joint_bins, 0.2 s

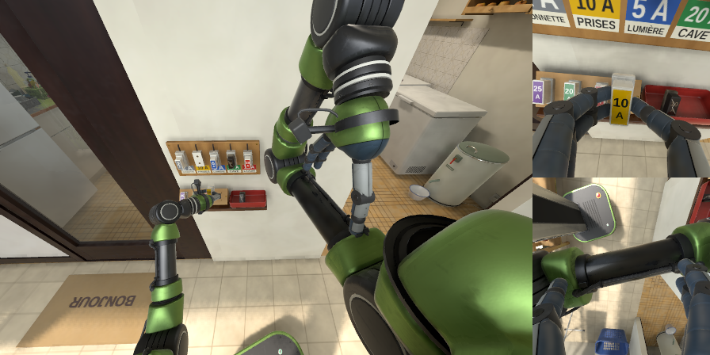R joints 4 78 131 -5 112 3, 258 -223 1312, 2 1 -100, 98 -19 1, 126, tips 0 -75 146, 12 74 147, -12 74 147. L joints -13 21 104 50 -78 69, 687 -29 964, 78 -34 -53, -39 -92 0, 15, tips 0 16 144, 12 -16 146, -12 -16 146. Torso joints 514. Base. Camera 110 -35 1530, 68 -31 -67, -41 -91 0

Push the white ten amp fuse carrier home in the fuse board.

128 128 128 128 128 128 255 128 128 128 128 128 128 128 128 128 134 122 137 142 142 105 2 128 128 128 128 128 128 128 128 128 128 128 128 128
